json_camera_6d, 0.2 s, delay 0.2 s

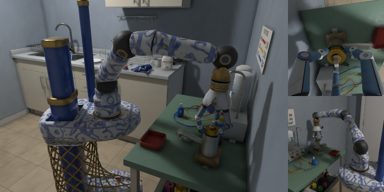R 241 115 692, -1 92 39, -48 -34 81, 44, tips 0 -30 146, 27 15 147, -25 15 146. Base. Camera 501, 1 -92 -39
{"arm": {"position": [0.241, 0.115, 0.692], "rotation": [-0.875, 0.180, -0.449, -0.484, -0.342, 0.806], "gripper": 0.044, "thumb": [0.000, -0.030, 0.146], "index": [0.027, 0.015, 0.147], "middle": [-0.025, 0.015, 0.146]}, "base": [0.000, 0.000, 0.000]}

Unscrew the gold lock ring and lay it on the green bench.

{"arm": {"position": [0.240, 0.112, 0.691], "rotation": [-0.993, 0.039, -0.112, -0.118, -0.384, 0.916], "gripper": 0.050, "thumb": [0.000, -0.033, 0.146], "index": [0.031, 0.017, 0.146], "middle": [-0.028, 0.017, 0.145]}, "base": [0.000, 0.000, 0.000]}
